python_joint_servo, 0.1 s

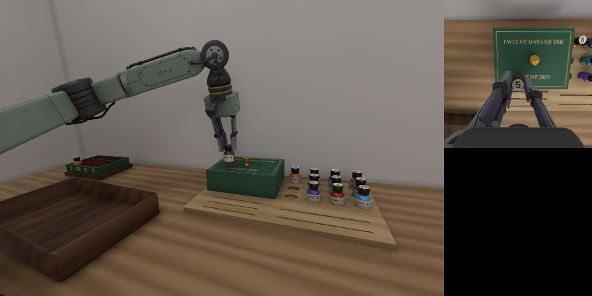R joints -15 105 79 82 -92 -98 -67, 773 -264 157, 22 -1 -98, -2 -100 0, 22. Torso joints 613. Base. Camera 184 -497 293, 89 39 -23, 38 -92 -6
arm.servo_j([-0.257, 1.826, 1.372, 1.433, -1.598, -1.712, -1.170])
arm.gripper.move(0.022)
torso.move(0.613)
base.move(0.000, 0.000, 0.000)

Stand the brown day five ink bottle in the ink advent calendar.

arm.servo_j([-0.402, 1.816, 1.344, 1.519, -1.616, -1.714, -1.116])
arm.gripper.move(0.013)
